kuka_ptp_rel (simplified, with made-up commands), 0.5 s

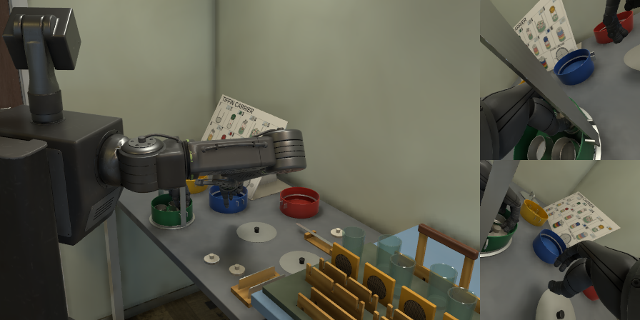R joints 94 57 -124 113 20 -38 86, 545 -220 102, 20 4 -98, 96 21 20, 24, tips 12 21 104, 20 58 105, 5 58 105, -8 34 56, -18 33 50. L joints 74 13 -104 88 28 -60 97, 552 -63 54, 8 -17 -98, -99 7 -10, 18, tips 13 -25 104, 20 -56 106, 6 -55 105, -8 -34 51, -18 -34 46. Torso joints 746. Base. Camera -788 -715 820, 88 30 -38, 33 -94 2

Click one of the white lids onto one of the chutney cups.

R: PTP_REL {A1 0.78, A2 2.72, A3 -0.75, A4 -4.33, A5 3.11, A6 0.76, A7 -0.07}
R: GRIP(24.6)
L: PTP_REL {A1 4.04, A2 3.75, A3 0.13, A4 9.05, A5 2.25, A6 -4.42, A7 1.41}
L: GRIP(20.0)
L: SET_thumb({thumb_x -0.1, thumb_y -1.5, thumb_z -0.3})
L: SET_ring({ring_x 0.1, ring_y 0.0, ring_z 2.1})
L: SET_little({little_x -0.3, little_y 0.1, little_z 1.1})
